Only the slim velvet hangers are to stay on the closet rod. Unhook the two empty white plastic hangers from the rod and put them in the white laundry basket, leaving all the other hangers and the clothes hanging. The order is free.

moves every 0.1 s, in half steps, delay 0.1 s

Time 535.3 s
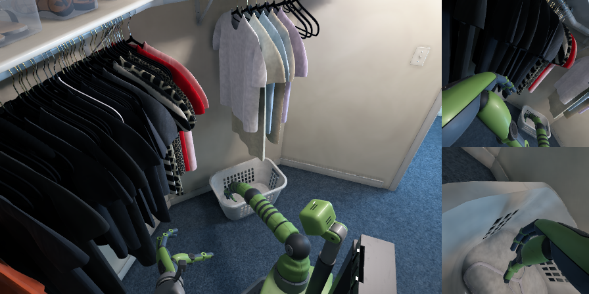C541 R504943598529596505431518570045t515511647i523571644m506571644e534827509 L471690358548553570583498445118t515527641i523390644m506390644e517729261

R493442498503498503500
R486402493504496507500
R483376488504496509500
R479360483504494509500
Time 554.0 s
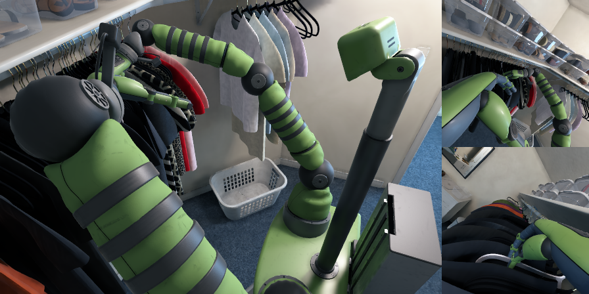C541 R408610432453586481464461415002t514533646i523548644m506551644e527606452 L471562358548553570583498445118t515527641i523390644m506390644e517602261

Rt502523497
Ri498487494
Rm500491496
hold
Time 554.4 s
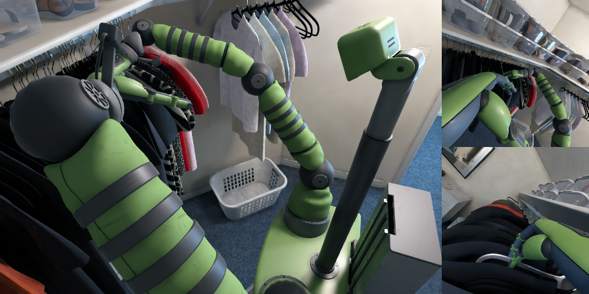C541 R408610432453586481464461415001t514533646i523548644m506551644e527606452 L471562358548553570583498445118t515527641i523390644m506390644e517602261

hold
hold
hold
hold
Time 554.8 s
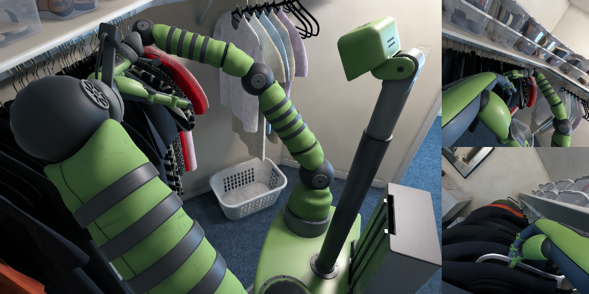C541 R408610432453586481464461415001t514533646i523548644m506551644e527606452 L471562358548553570583498445118t515527641i523390644m506390644e517602261

hold
hold
hold
hold
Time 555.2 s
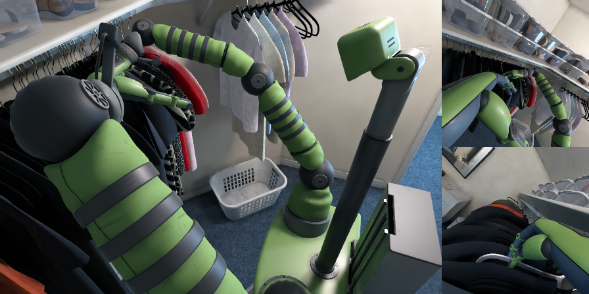C541 R408610432453586481464461415001t514533646i523548644m506551644e527606452 L471562358548553570583498445118t515527641i523390644m506390644e517602261

hold
hold
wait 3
R504496501503500505500
R506494500505500511500
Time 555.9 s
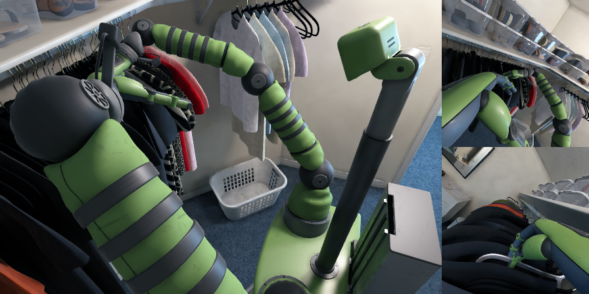C541 R408610432453586481464461415001t514533646i523548644m506551644e527606452 L471562358548553570583498445118t515527641i523390644m506390644e517602261

R508490498508500515500
R510486498506500517500
R510482498506500515500
R508482498505500513500
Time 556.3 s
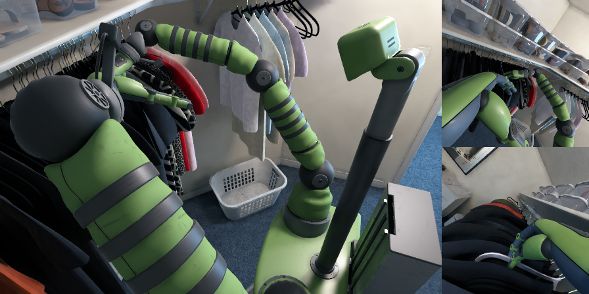C541 R409609432447583484467462414001t514533646i523548644m506551644e531604452 L471562358548553570583498445118t515527641i523390644m506390644e517602261

R508482500504500509500
R508482498504500507500
R510484498501500506500
R510486498
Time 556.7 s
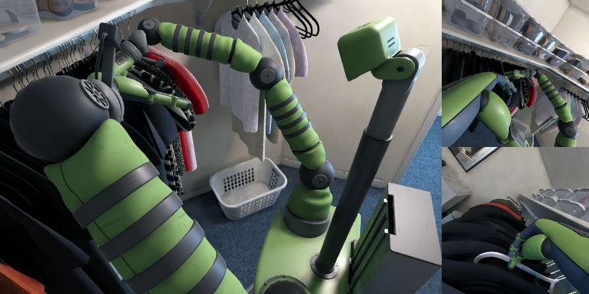C541 R409607431443581485469462413001t514533646i523548644m506551644e534603452 L471562358548553570583498445118t515527641i523390644m506390644e517602261

R512490497501500504500
R514492497
R517494496
R525496492
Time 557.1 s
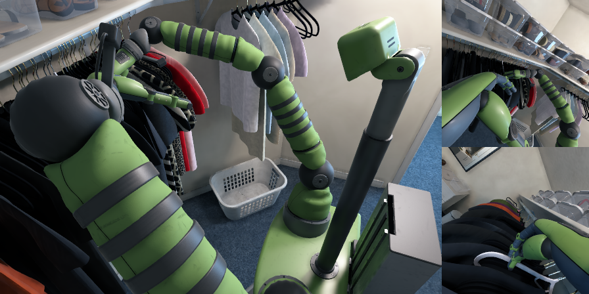C541 R411605431441580486470462413001t514533646i523548644m506551644e536601452 L471562358548553570583498445118t515527641i523390644m506390644e517602261

R532498488
R540498486
R551498481
R558498477
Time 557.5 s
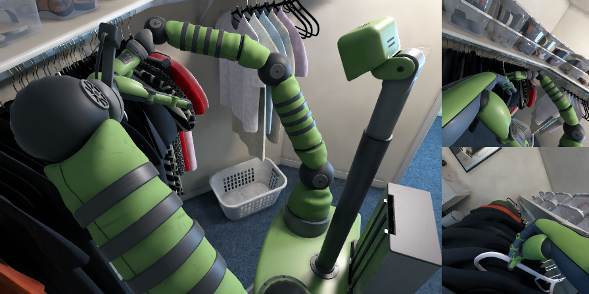C541 R415605429441580486470462413001t514533646i523548644m506551644e540600452 L471562358548553570583498445118t515527641i523390644m506390644e517602261

R549498482
R532498488
hold
hold
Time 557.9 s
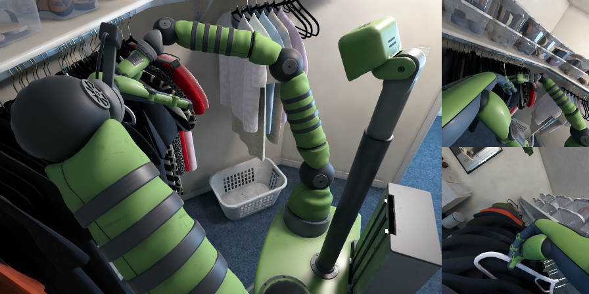C541 R421605426441580486470462413001t514533646i523548644m506551644e549596452 L471562358548553570583498445118t515527641i523390644m506390644e517602261

hold
hold
hold
hold
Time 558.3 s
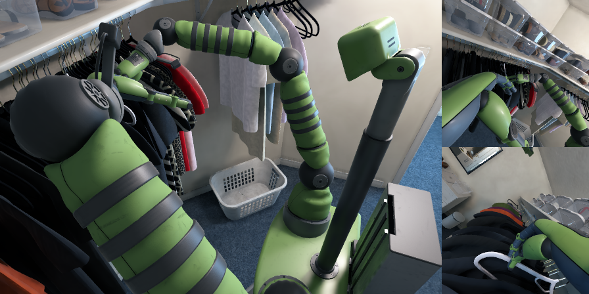C541 R421605426441580486470462413001t514533646i523548644m506551644e549596453 L471562358548553570583498445118t515527641i523390644m506390644e517602261

R526500489
R552500479500500500500
R590498463500502500500
R618496452500502498500
R637494445500504498500
